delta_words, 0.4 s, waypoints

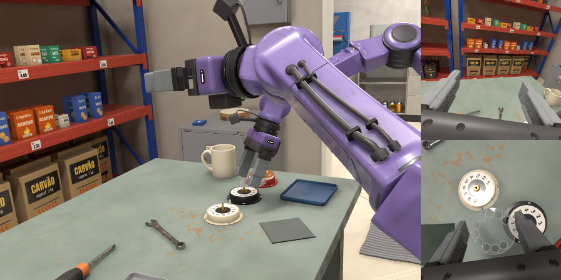R 75 357 976, -39 91 -12, -28 1 96, 74. L -52 63 630, -69 10 72, 72 5 69, 94. Camera 444, -2 25 97, 100 6 0

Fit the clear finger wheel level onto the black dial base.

R left 10 down 4 away 45 cw 21 close 10 L right 0
